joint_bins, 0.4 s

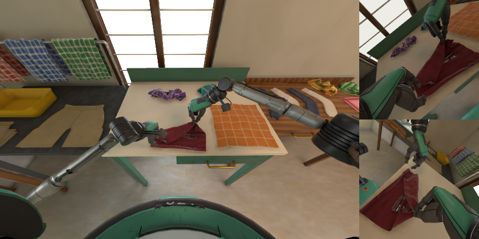R joints 64 41 -73 87 98 -62 -51, 473 -77 929, -3 0 -100, 4 100 0, 0, tips 14 39 126, 16 52 126, 6 45 63, -11 43 56, -22 42 51. L joints 11 42 -36 132 21 -80 47, 368 106 918, -8 -9 -99, -99 14 7, 12, tips 15 -27 124, 15 -66 125, 7 -43 75, -10 -40 66, -22 -39 60. Torso joints 340. Base. Head 0 48. Camera 96 0 1392, 64 0 -77, 0 -100 0

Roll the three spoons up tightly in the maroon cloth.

135 122 124 115 137 122 125 1 128 128 128 128 128 128 128 128 128 128 128 128 128 128 128 128 128 128 128 128 128 128 33 128 128 128 128 128 128 128 128 128 128 128 128 128 128 128 128 128 128 128 128 128
